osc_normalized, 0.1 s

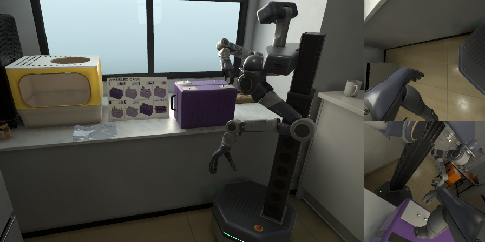R 331 -172 978, 1 1 -100, -69 72 0, 69, tips 15 5 124, 24 88 125, 6 88 125, -10 41 61, -22 40 55. L 128 306 650, -44 26 -86, -90 -4 44, 96, tips 15 12 123, 21 -106 124, 4 -106 125, -13 -107 122, -28 -104 102. Base. Camera -208 1329 1392, 46 -79 -41, -86 -51 3

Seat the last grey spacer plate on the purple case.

[0.017, -0.104, 0.031, 0.002, 0.000, -0.138, -0.44, 0.000, 0.000, 0.000, 0.000, 0.000, 0.000, 0.000, 0.000, 0.000, 0.000, -0.001, 0.013, 0.000, 0.000, 0.000, 0.000, 0.000, 0.000, 0.000, 0.000, 0.000, -1.00, 0.000, 0.000, 0.000, 0.000, 0.000, 0.000, 0.000, 0.000, 0.000, 0.000, 0.000, 0.000, 0.000, 0.000, 0.000, 0.000, 0.000, 0.000]
